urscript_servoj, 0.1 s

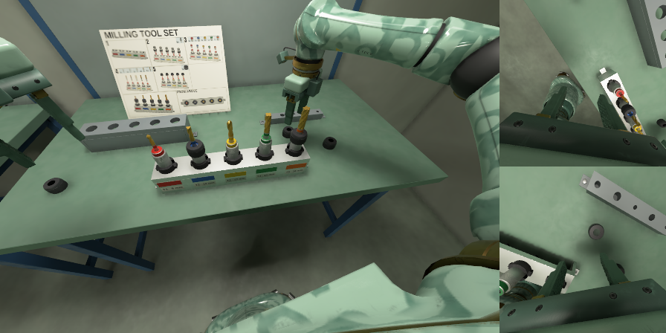R joints 118 49 -99 89 136 -112 47, 567 -296 122, -1 0 -100, 50 -87 -1, 62. L joints 141 45 -103 107 -101 117 -122, 469 205 242, 0 -1 -100, 60 -80 1, 58. Torso joints 212. Base. Camera 196 -24 419, 59 -20 -78, -32 -95 0
servoj([2.0553, 0.8529, -1.7281, 1.5575, 2.3743, -1.9590, 0.8120]) # right
rq_move(110) # right
servoj([2.4581, 0.7853, -1.7996, 1.8644, -1.7543, 2.0363, -2.1340]) # left
rq_move(121) # left
set_torso([0.212])
set_base([0.000, 0.000, 0.0000])

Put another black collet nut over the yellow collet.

servoj([1.8970, 0.8159, -1.6373, 1.4298, 2.2433, -1.9174, 0.3941]) # right
servoj([2.5296, 0.9354, -1.8662, 1.9084, -1.8037, 2.1134, -2.2086]) # left
